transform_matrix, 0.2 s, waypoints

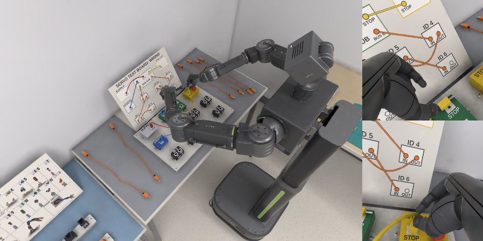R 627 -55 889, 15 40 -90, 94 -34 0, 0, tips 10 31 103, 14 47 103, 5 37 58, -8 34 52, -18 34 46. L 652 68 905, -10 -34 -94, -98 22 2, 18, tips 12 -18 104, 13 -60 105, 6 -37 63, -8 -33 56, -18 -33 50. Base. Camera -22 725 2067, 37 -40 -84, -75 -66 -2
right matrix: 0.304 0.941 0.147 0.627 0.851 -0.337 0.402 -0.055 0.428 0.003 -0.904 0.889; gripper: 0.000; thumb: 0.010 0.031 0.103; index: 0.014 0.047 0.103; middle: 0.005 0.037 0.058; ring: -0.008 0.034 0.052; little: -0.018 0.034 0.046
left matrix: -0.194 -0.976 -0.099 0.652 -0.916 0.217 -0.338 0.068 0.352 0.025 -0.936 0.905; gripper: 0.018; thumb: 0.012 -0.018 0.104; index: 0.013 -0.060 0.105; middle: 0.006 -0.037 0.063; ring: -0.008 -0.033 0.056; little: -0.018 -0.033 0.050
base: 0.000 0.000 0.000

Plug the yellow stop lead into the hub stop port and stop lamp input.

right matrix: 0.294 0.946 0.136 0.626 0.858 -0.324 0.399 -0.055 0.421 0.000 -0.907 0.888; gripper: 0.022; thumb: 0.013 0.016 0.104; index: 0.013 0.062 0.105; middle: 0.005 0.037 0.060; ring: -0.008 0.034 0.054; little: -0.018 0.033 0.049
left matrix: -0.113 -0.992 -0.057 0.650 -0.925 0.126 -0.358 0.057 0.362 0.012 -0.932 0.880; thumb: 0.013 -0.018 0.104; index: 0.013 -0.061 0.105
base: 0.000 -0.001 0.000
